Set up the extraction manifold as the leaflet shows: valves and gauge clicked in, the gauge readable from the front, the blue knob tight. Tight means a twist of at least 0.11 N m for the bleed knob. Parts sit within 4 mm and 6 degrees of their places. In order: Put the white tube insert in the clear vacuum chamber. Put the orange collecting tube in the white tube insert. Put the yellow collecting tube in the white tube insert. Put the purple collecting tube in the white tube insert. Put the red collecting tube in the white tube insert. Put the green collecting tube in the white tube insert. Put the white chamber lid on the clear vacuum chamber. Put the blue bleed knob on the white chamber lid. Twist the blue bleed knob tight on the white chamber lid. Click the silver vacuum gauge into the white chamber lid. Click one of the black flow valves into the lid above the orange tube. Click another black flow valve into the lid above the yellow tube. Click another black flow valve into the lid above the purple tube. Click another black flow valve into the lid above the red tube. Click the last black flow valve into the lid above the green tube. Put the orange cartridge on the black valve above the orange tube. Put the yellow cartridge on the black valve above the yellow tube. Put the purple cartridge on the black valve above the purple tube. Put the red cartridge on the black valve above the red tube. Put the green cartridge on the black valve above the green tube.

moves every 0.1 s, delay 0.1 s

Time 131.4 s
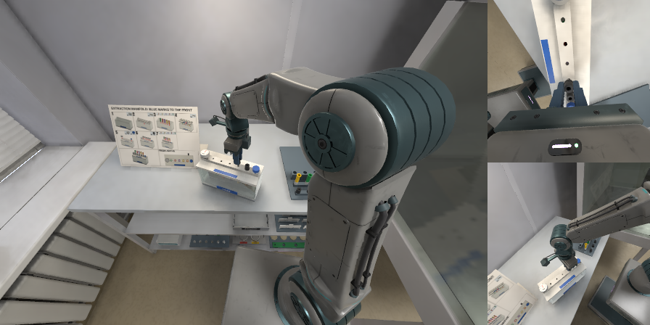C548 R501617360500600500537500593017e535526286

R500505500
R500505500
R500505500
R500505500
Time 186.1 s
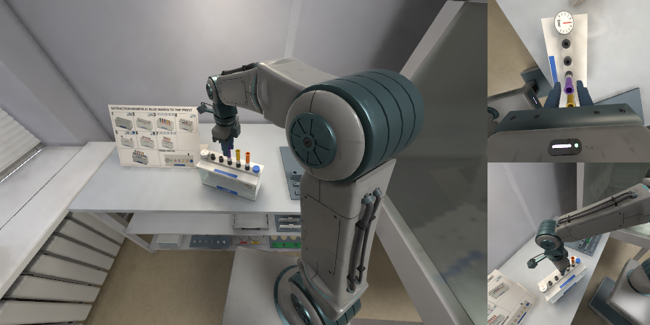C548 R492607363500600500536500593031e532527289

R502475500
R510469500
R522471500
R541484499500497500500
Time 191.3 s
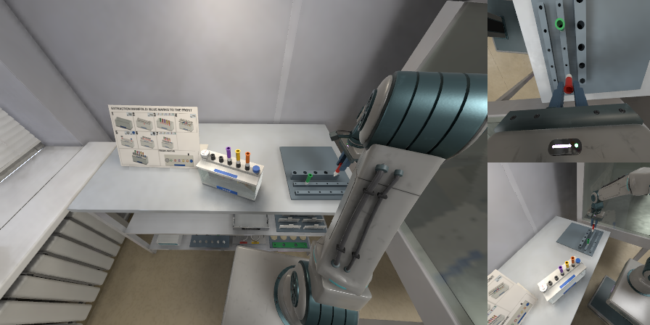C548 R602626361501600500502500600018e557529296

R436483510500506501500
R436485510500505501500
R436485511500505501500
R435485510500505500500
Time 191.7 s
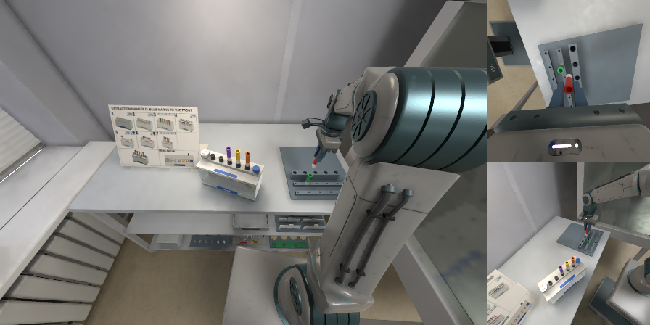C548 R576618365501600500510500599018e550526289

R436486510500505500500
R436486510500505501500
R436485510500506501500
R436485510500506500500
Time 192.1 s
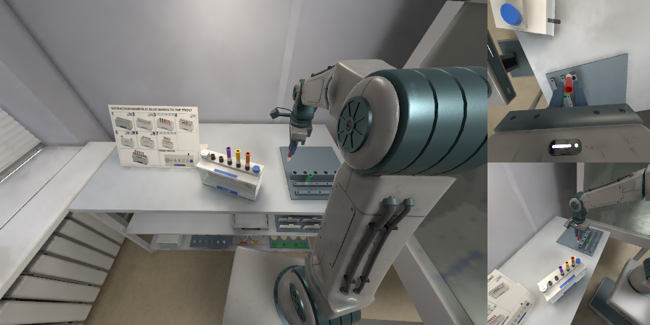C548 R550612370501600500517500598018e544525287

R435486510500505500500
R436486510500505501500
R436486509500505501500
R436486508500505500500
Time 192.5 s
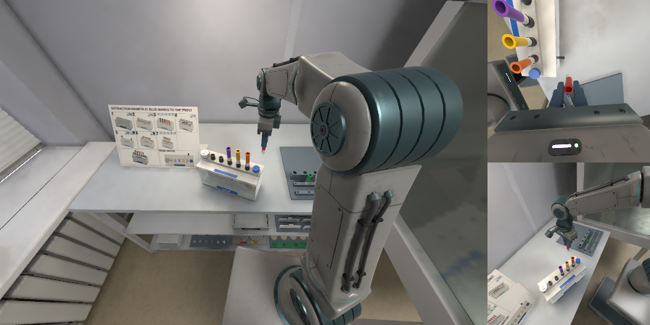C548 R523605374501600500525500597018e538527290

R436486506500506500500
R438487501500505500500
R444489494500504501500
R458494483500503501500
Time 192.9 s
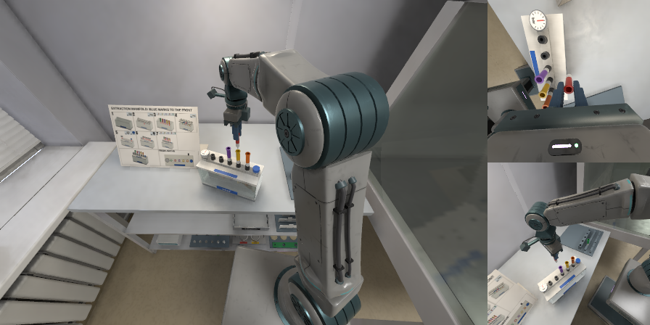C548 R497600376501600500533500594018e529530296

R473499475500502501500
R487507477500501500500
R494512485500501500500
R497511494
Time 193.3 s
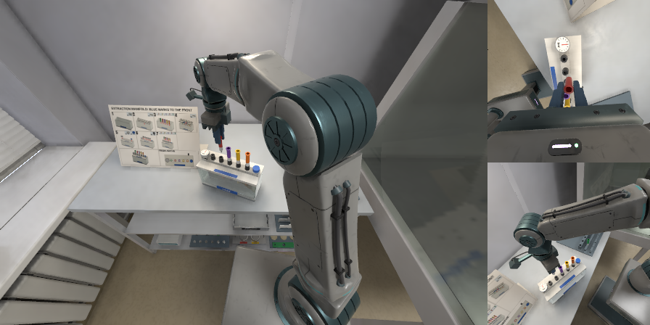C548 R484599368500600500536500593018e526530293

hold
hold
hold
hold
hold
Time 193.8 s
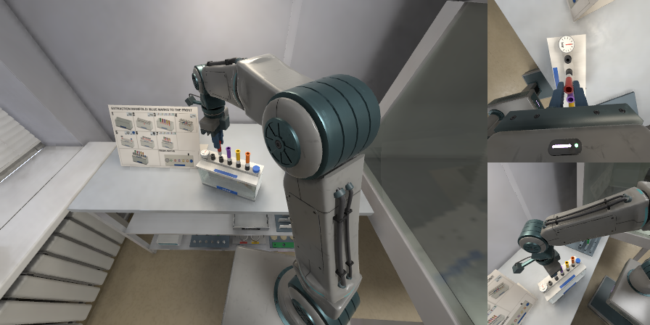C548 R483602367500600500536500593018e526530292

hold
R501501500
R501503500
R501504500
R500505500
R500505500
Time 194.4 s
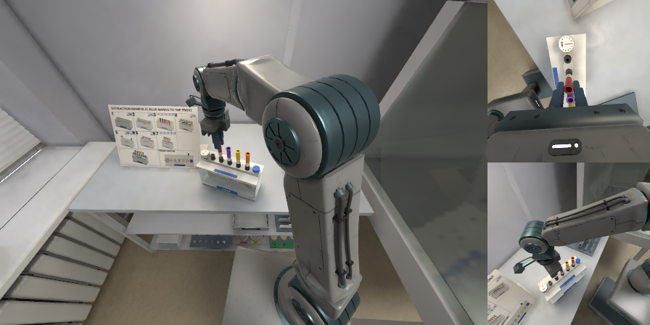C548 R483603367500600500536500593018e526530292

R500505500
R500505500
R500505499
R500505499
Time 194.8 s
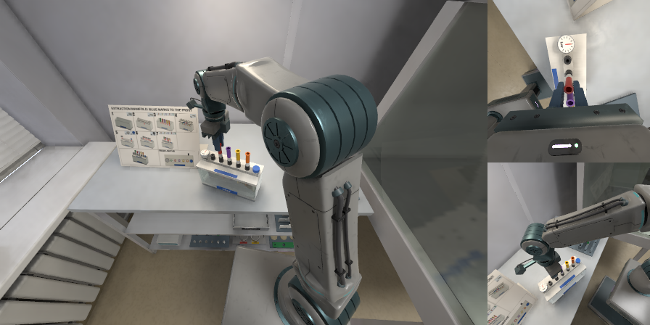C548 R483605367500600500536500593018e525530292

R501505500
hold
R500502500
R500501500
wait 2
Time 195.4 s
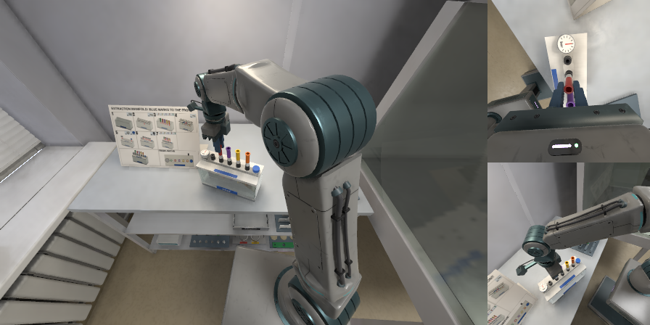C548 R483607367500600500536500593018e525530292

R500501500500500500514
R500501500500500500513
hold
hold
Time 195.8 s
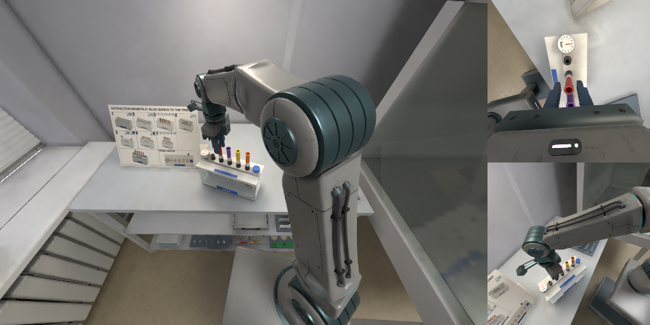C548 R483607367500600500536500593031e525530292

R500492500
R500479500
R500464500
R501453500
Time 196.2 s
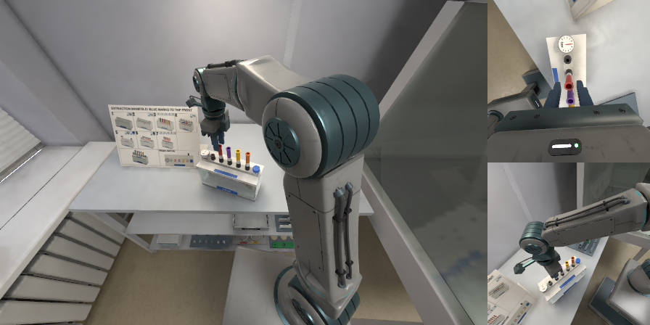C548 R483602367500600500536500593031e526530292

R508455500
R520468499500499500500
R537488497500497500500
R551507496500494500500
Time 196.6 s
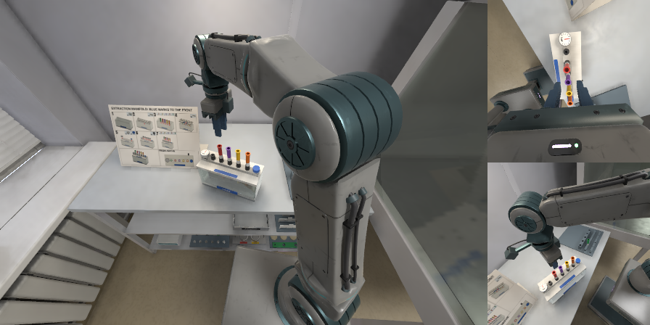C548 R489586366500600500535500594031e528528289

R559521496500492500505
R561529496500492500500
R560532496500493500500
R560532495500493500500
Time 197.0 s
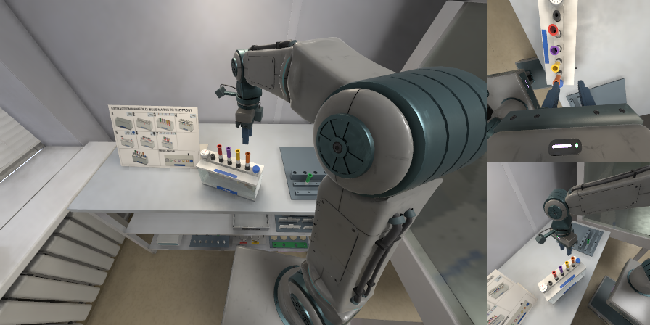C548 R513595365500600500525500597036e537525283

R559531495500493499500
R559532496500493499500
R559532496500494500500
R560532496500494500500
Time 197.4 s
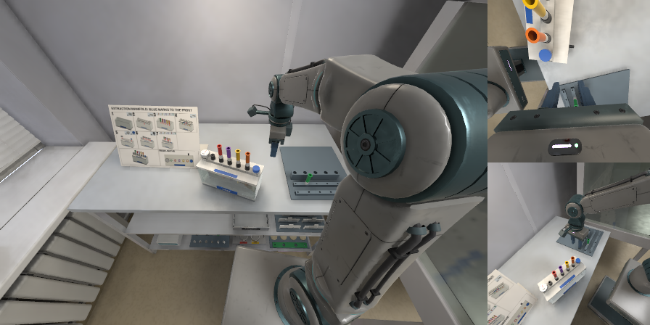C548 R537609363500600500515500599036e543523280

R560532495500493499500
R559533495500493499500
R556533496500493500500
R553532496500493500500
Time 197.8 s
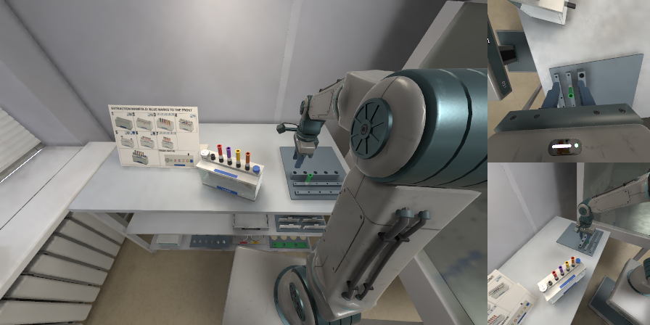C548 R561622361500600500506500600036e547524283

R542528497500495499500
R528522497
R514514499
R505506500
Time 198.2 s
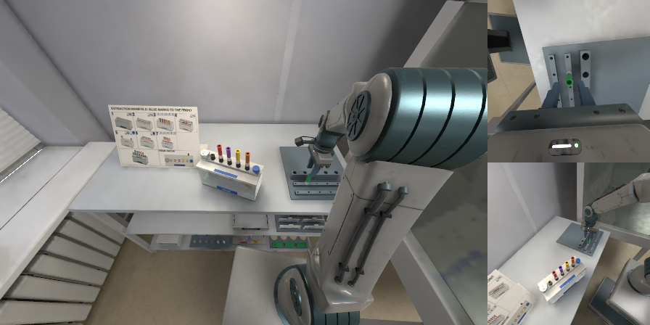C548 R576633359500600500500500600036e550526291

hold
hold
hold
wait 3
R501509500500499500500
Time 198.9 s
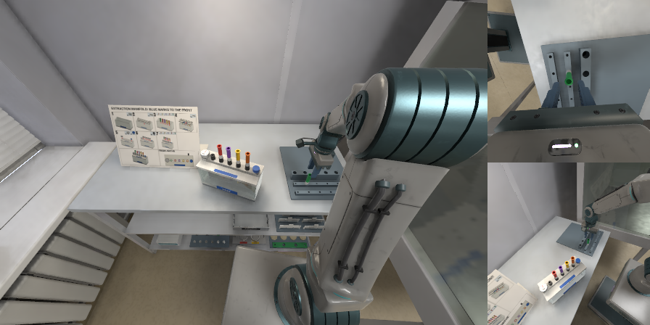C548 R577634360501600500500500600036e550527292

R501519500
R500522500
R499518500
R500509500
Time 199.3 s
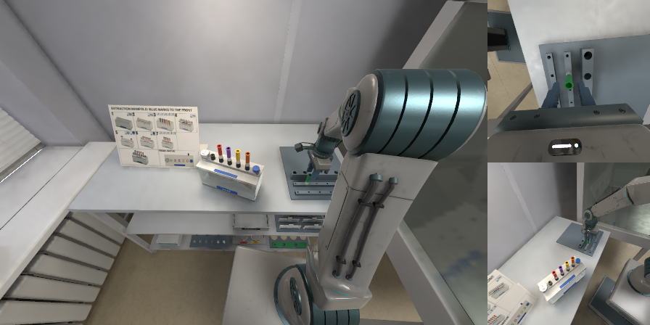C548 R577640359501600500500500600036e550528295

R500504500
hold
R500500499500500501464
hold
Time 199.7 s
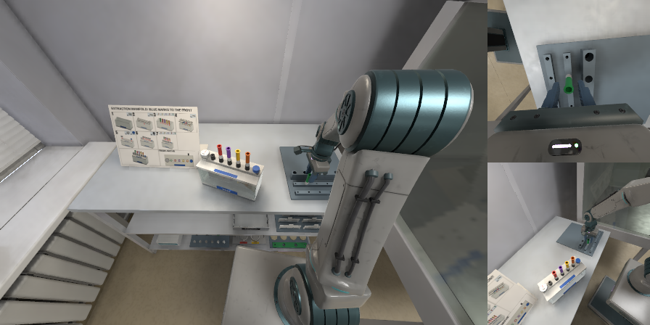C548 R577642360501600500500500600036e550529297

hold
hold
hold
hold
R499488500
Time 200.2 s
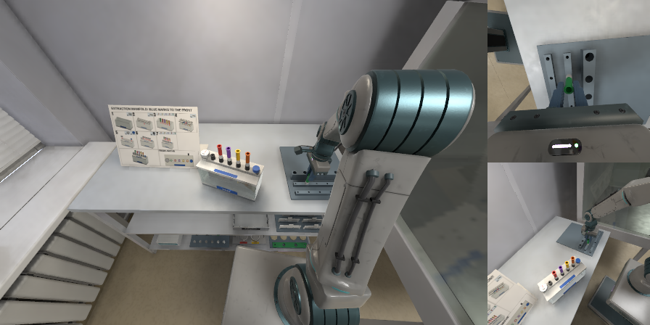C548 R577642359500600500499500600018e550529297

R496475501
R482467505500501500500
R466467509500502500500
R451470512500505499500
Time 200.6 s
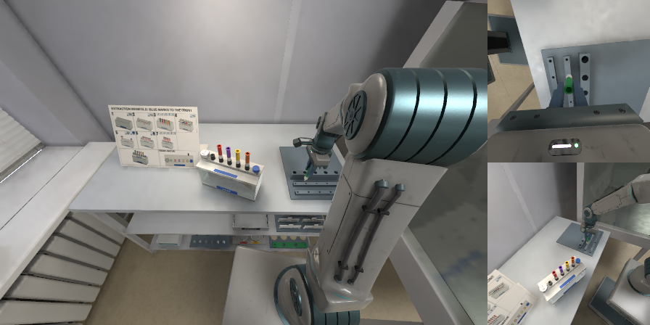C548 R572632361500600500501500600018e549527292

R443472514500507500500
R438475515500507500500
R437478515500507501500
R436479514500507501500
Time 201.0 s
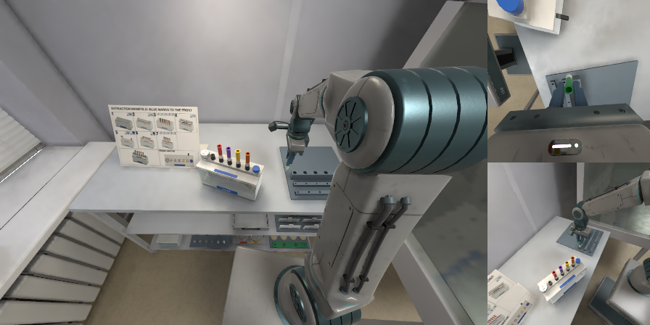C548 R549621366501600500510500600018e544525287

R437478514500506501500
R437478515500506500500
R437478515500507500500
R437478515500507500500e475509514
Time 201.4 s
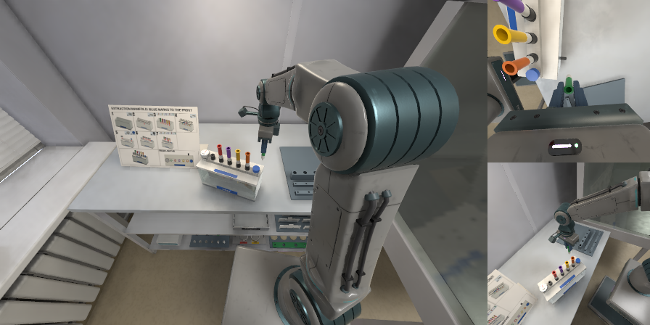C548 R523612373501600500519500598018e538527290

R437478515500506501500
R436479513500507501500
R437479511500508500500
R440480505500507500500
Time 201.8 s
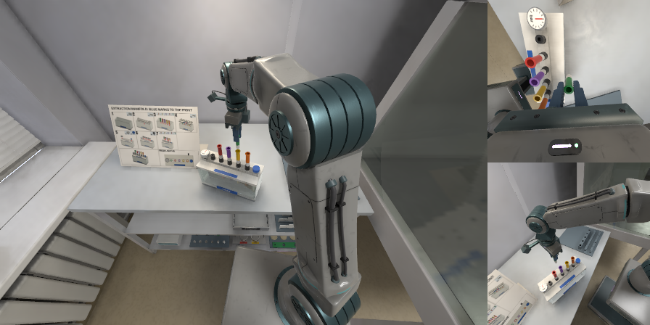C548 R497602378500600500529500596018e528531296

R445483497500505500500
R460492484500503501500
R475500475500502501500
R488509477
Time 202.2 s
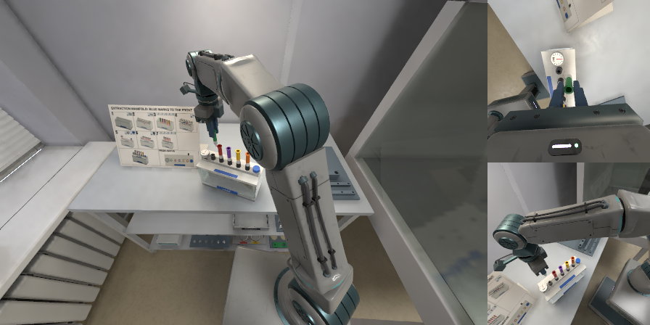C548 R477597375500600500535500593018e519535299

R495514486
R498513495500500500500
hold
hold
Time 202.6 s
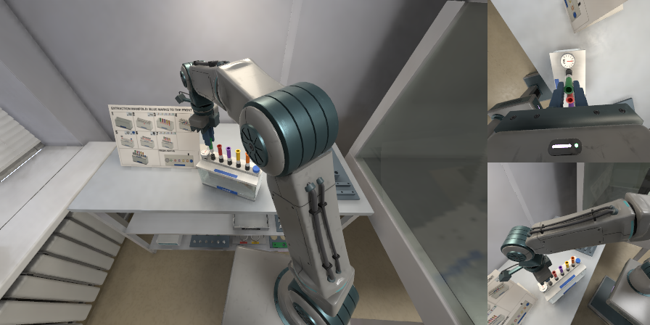C548 R474602370500600500536500593018e519533295

hold
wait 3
R500501500
R500503500
R500505500
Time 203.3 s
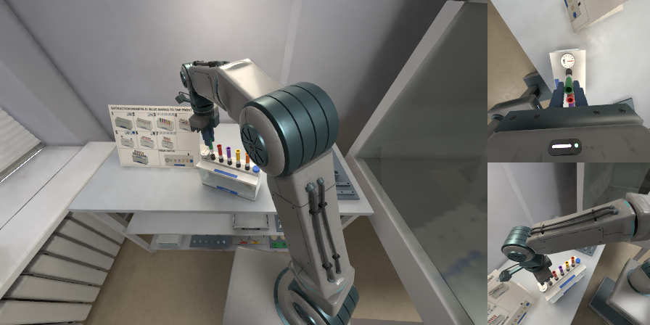C548 R474602370500600500536500593018e519533295

R500505500
R500505500
R500505500
R500505500
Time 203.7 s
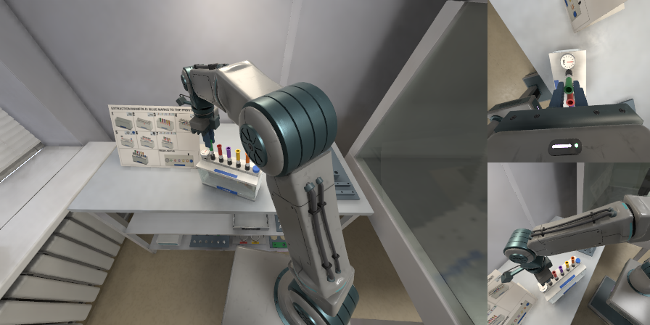C548 R474604370500600500536500593018e518533296

R500505500
R500505500
R500505500
R501504500
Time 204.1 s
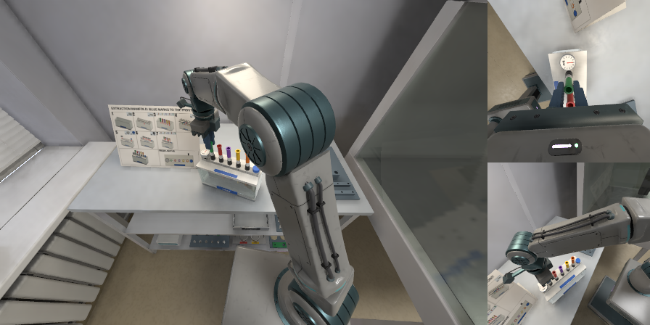C548 R474606370500600500536500593018e518534296

hold
hold
hold
R500500500500500500500
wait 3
